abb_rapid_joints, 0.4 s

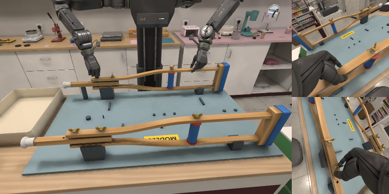R joints 92 81 -122 116 75 -45 5, 390 -340 162, -26 -18 -95, 78 54 -31, 7, tips 12 25 105, 13 53 105, 5 37 62, -8 34 55, -18 33 50. L joints -59 133 13 130 7 -24 138, 387 196 175, -21 -34 -92, -98 7 20, 11, tips 13 -23 104, 13 -55 105, 5 -37 52, -9 -37 47, -19 -35 42. Torso joints 928. Base. Camera 1208 -120 551, -83 5 -55, 7 100 -1
T_ROB_R: MoveAbsJ [92.3,80.8,-121.7,116.1,74.6,-44.9,4.7], vmax, fine, tool0;
T_ROB_R: g_MoveTo 7.5;
T_ROB_R: Set_thumb [12.1,25.0,104.6];
T_ROB_R: Set_index [12.7,53.4,105.3];
T_ROB_R: Set_middle [5.3,36.7,62.4];
T_ROB_R: Set_ring [-8.3,33.7,55.4];
T_ROB_R: Set_little [-17.9,32.8,49.9];
T_ROB_L: MoveAbsJ [-59.4,133.1,12.8,129.7,7.3,-24.0,138.2], vmax, fine, tool0;
T_ROB_L: g_MoveTo 10.8;
T_ROB_L: Set_thumb [13.4,-22.7,104.4];
T_ROB_L: Set_index [13.1,-54.8,105.2];
T_ROB_L: Set_middle [5.3,-37.3,52.2];
T_ROB_L: Set_ring [-8.6,-36.5,47.1];
T_ROB_L: Set_little [-18.7,-34.8,42.5];
Set_torso [928.1];
Set_base [0.0,0.0,0.0];

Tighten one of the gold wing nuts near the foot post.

T_ROB_R: MoveAbsJ [88.1,80.9,-118.1,121.4,54.3,-54.4,60.7], vmax, fine, tool0;
T_ROB_R: g_MoveTo 6.5;
T_ROB_R: Set_thumb [14.2,26.0,103.7];
T_ROB_R: Set_index [12.8,53.0,105.0];
T_ROB_R: Set_middle [5.2,36.6,62.4];
T_ROB_R: Set_ring [-8.4,33.6,54.9];
T_ROB_R: Set_little [-17.6,32.8,50.0];
T_ROB_L: MoveAbsJ [-59.3,133.2,12.7,129.7,7.4,-23.8,138.2], vmax, fine, tool0;
T_ROB_L: g_MoveTo 0.0;
T_ROB_L: Set_thumb [14.4,-38.7,99.4];
T_ROB_L: Set_index [15.1,-40.3,100.7];
T_ROB_L: Set_middle [5.2,-37.4,52.3];
T_ROB_L: Set_ring [-8.7,-36.6,47.0];
T_ROB_L: Set_little [-18.4,-34.9,42.4];
Set_base [0.1,-0.1,0.0];
